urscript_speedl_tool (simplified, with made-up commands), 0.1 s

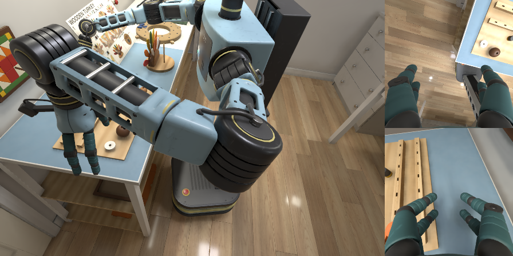R -469 605 789, -21 77 -61, -95 0 32, 42, tips 19 -29 131, 19 29 131, -19 29 131, -19 -29 131. L -195 395 280, 0 100 0, -11 0 99, 112, tips 19 66 131, 19 -66 131, -19 -66 131, -19 66 131. Base. Camera 1468, 6 75 65, 100 -8 0

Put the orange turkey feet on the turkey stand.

right: speedl(in_tool([-0.011, 0.010, 0.000, 0.00, 0.00, 0.00]), a=5)
right: rq_move(160)
right: set_thumb([0.000, 0.000, 0.000])
right: set_index([0.000, 0.000, 0.000])
right: set_middle([0.000, 0.000, 0.000])
right: set_ring([0.000, 0.000, 0.000])
left: speedl(in_tool([0.006, 0.014, -0.002, 0.00, 0.00, 0.00]), a=5)
left: rq_move(0)
left: set_thumb([0.000, 0.000, 0.000])
left: set_index([0.000, 0.000, 0.000])
left: set_middle([0.000, 0.000, 0.000])
left: set_ring([0.000, 0.000, 0.000])
set_base([-0.018, 0.031, -0.05])
